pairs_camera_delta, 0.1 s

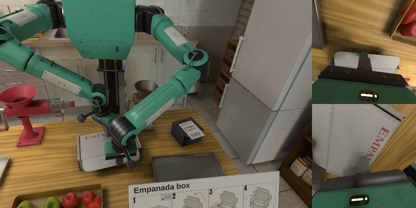R -217 133 902, 3 81 59, -81 -33 49, 0. L -147 230 789, -20 69 69, -94 6 -33, 0. Base. Camera 717, 7 -82 -57

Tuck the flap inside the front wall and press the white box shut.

R: position x=-2 y=+6 z=+6 rotation rx=+0.6 ry=+0.0 rz=+0.1 grip=+1 | L: position x=-2 y=+16 z=+14 rotation rx=+0.1 ry=+0.1 rz=+0.0 grip=+4 | base forward=+0 left=+0 turn_left=+0.0
